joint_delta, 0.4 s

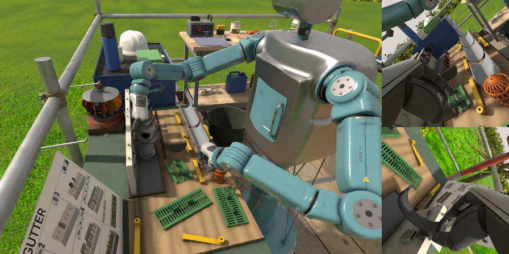R joints 73 10 -49 61 70 -71 -60, 629 -24 977, 33 -1 -95, 1 100 0, 6, tips 15 31 124, 15 61 125, 7 45 63. L joints 36 51 -44 118 83 -53 -34, 400 117 903, 6 -25 -97, -23 94 -26, 17, tips 15 -30 125, 23 -63 125, 6 -63 125. Torso joints 312. Base. Camera 615 650 1456, -23 -79 -57, -97 25 4

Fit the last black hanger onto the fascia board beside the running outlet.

R493495501480499516480494t502519494i503482494m500500500 L500500500500500500500499t500499500i500501500m500500499
